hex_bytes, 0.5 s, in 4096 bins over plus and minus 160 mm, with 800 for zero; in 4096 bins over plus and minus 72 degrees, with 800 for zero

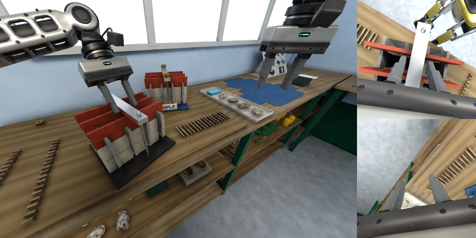R 252 107 312, 0 100 0, -99 0 15, 50. L -151 163 295, 36 87 -34, -67 0 -74, 42. Base. Head 10 36. Camera 1211, 0 58 81, 100 0 0

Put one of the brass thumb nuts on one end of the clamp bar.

8008008008008008008BE80984864A8008008009D2800800800800800
